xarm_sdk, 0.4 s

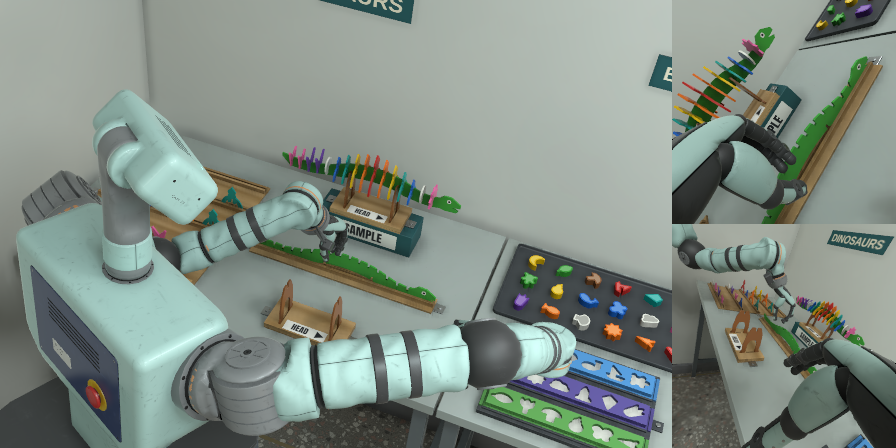R 500 -236 172, -32 32 -89, 41 89 17, 81, tips 13 -10 103, 18 89 104, 3 90 105. L 562 152 105, -1 0 -100, -99 -13 1, 18, tips 12 -24 105, 17 -54 106, 4 -55 106. Base. Camera -416 -812 1354, 54 53 -65, 74 -67 7
right.set_servo_cartesian([499.7, -235.8, 172.0, 169.1, -24.5, 159.7])
right.set_gripper_position(850)
right.move_thumb(12.6, -10.4, 103.3)
right.move_index(17.8, 89.0, 104.3)
right.move_middle(3.4, 89.6, 105.3)
left.set_servo_cartesian([562.4, 152.4, 105.3, 179.7, -0.1, -82.4])
left.set_gripper_position(191)
left.move_thumb(12.2, -23.9, 104.6)
left.move_index(17.3, -54.4, 105.6)
left.move_middle(3.7, -54.9, 105.5)
base.move(0.0, 0.0, 0.0)

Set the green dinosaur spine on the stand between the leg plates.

right.set_servo_cartesian([499.7, -235.9, 171.7, 169.1, -24.5, 159.7])
right.move_thumb(12.6, -10.3, 103.3)
left.set_servo_cartesian([610.3, 158.8, 88.2, 180.3, -0.1, -68.2])
left.set_gripper_position(193)
left.move_thumb(12.2, -23.7, 104.6)
left.move_index(17.3, -53.7, 105.6)
